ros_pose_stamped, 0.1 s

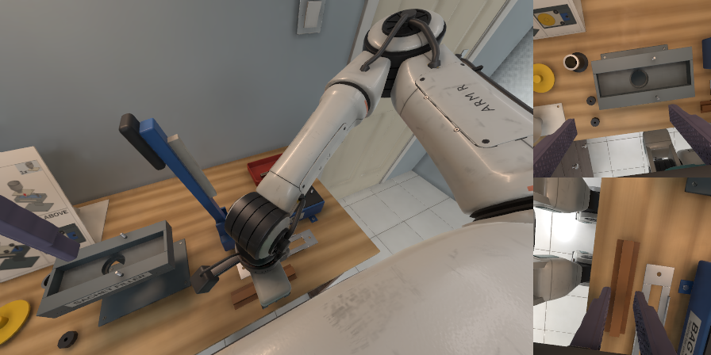R 243 -65 66, 0 0 -100, 100 0 0, 32. L 340 250 271, 0 0 -100, 0 -100 0, 128. Base. Head -24 47. Camera 143 -32 519, 62 -28 -73, -41 -91 0
right_pose: {position: {x: 0.2430, y: -0.0649, z: 0.0658}, orientation: {x: 0.708, y: 0.707, z: 0.001, w: 0.000}}
right_gripper: {position: 0.0319}
left_pose: {position: {x: 0.3399, y: 0.2499, z: 0.2714}, orientation: {x: 1.000, y: 0.000, z: 0.000, w: 0.000}}
left_gripper: {position: 0.1280}
base: {forward: 0.0000, left: 0.0000, turn_left: 0.000}
head: {pan: -0.418, tilt: 0.822}

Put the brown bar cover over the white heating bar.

right_pose: {position: {x: 0.2426, y: -0.0658, z: 0.0438}, orientation: {x: 0.711, y: 0.703, z: 0.001, w: 0.000}}
base: {forward: 0.0000, left: 0.0001, turn_left: 0.000}
head: {pan: -0.420, tilt: 0.820}
